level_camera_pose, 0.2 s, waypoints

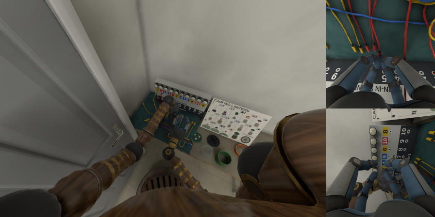R 156 729 422, 43 0 90, -63 71 31, 36, tips 0 -28 179, 27 0 179, 0 28 179, -28 0 179. L 101 879 603, 21 92 32, -92 30 -26, 0, tips 0 9 180, 12 -3 181, 0 -9 180, -10 0 180. Base. Head -10 54. Camera 945, 0 81 58, 100 0 0
R539682356543500590437571531036t500500500i500500500m500500500r500500500 L525720401521592532408530474000t500500500i500500500m500500500r500500500 B500500500 E500500

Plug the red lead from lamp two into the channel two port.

R538682356544500590437571531035 L520712397530592526412537472000t500469477i455503464m500541466r543500465 B500500499
